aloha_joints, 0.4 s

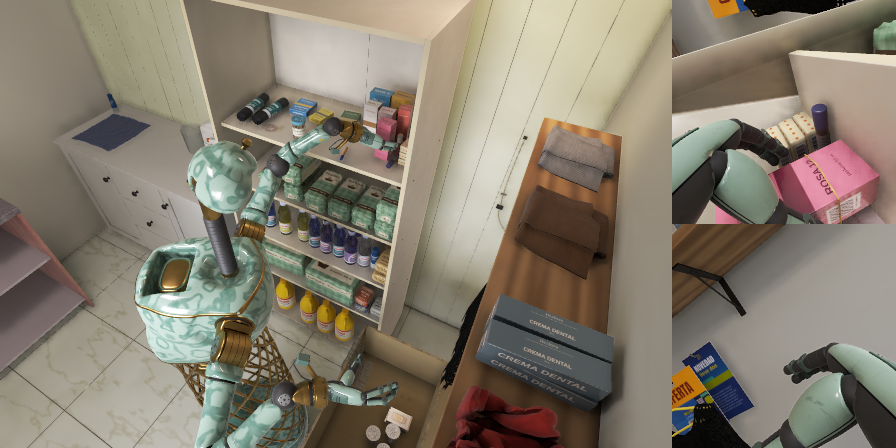R joints 144 112 55 144 34 42 -49, 406 -263 1260, 76 64 -11, 64 -75 13, 81, tips 13 -10 103, 18 89 104, 3 90 105. L joints 148 57 60 59 94 57 119, 498 455 1359, 52 69 -50, -80 61 0, 66, tips 13 -1 105, 18 -79 106, 4 -79 105. Torso joints 791. Camera 299 -619 2098, 3 69 -72, 100 -4 1
[2.579, 1.000, 1.052, 1.025, 1.644, 0.991, 2.069, 0.82, 0.013, -0.001, 0.105, 0.018, -0.079, 0.106, 0.004, -0.079, 0.105, 2.519, 1.958, 0.967, 2.507, 0.598, 0.734, -0.851, 1.00, 0.013, -0.010, 0.103, 0.018, 0.089, 0.104, 0.003, 0.090, 0.105, 0.791]

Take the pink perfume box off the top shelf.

[2.519, 0.961, 1.075, 0.899, 1.702, 0.968, 1.975, 0.69, 0.013, -0.008, 0.105, 0.018, -0.074, 0.106, 0.004, -0.075, 0.105, 2.518, 1.961, 0.970, 2.509, 0.600, 0.735, -0.853, 1.00, 0.013, -0.010, 0.103, 0.018, 0.089, 0.104, 0.003, 0.090, 0.105, 0.791]
